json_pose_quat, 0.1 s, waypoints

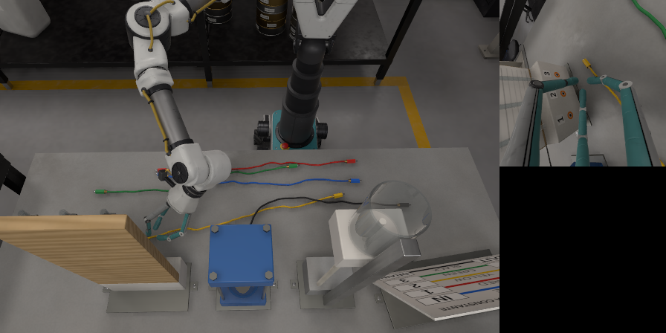R 699 -469 856, 32 -58 -75, -36 65 -66, 21, tips 0 -17 200, 14 8 200, -14 8 200. Base. Camera 980 -196 1738, -50 -2 -87, -4 100 0
{"arm": {"position": [0.699, -0.469, 0.856], "rotation": [0.088, -0.234, 0.905, -0.345], "gripper": 0.021, "thumb": [0.000, -0.017, 0.200], "index": [0.014, 0.008, 0.200], "middle": [-0.014, 0.008, 0.200]}, "base": [0.000, 0.000, 0.000]}

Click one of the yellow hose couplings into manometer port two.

{"arm": {"position": [0.698, -0.510, 0.835], "rotation": [0.055, -0.146, 0.921, -0.357], "gripper": 0.020, "thumb": [0.000, -0.017, 0.199], "middle": [-0.015, 0.008, 0.200]}, "base": [0.000, -0.001, 0.000]}
